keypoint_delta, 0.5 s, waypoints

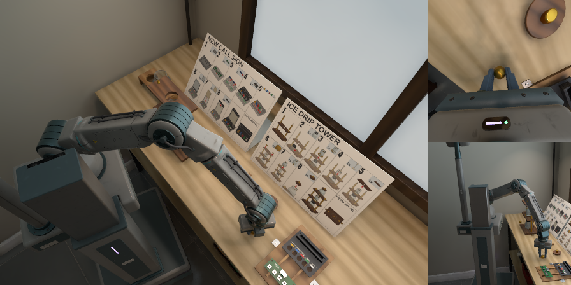R 131 1071 319, 1 100 0, 99 -1 16, 26. Base. Camera 1095, -1 84 54, 100 1 0

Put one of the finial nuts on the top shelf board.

R415367625504500506493500491
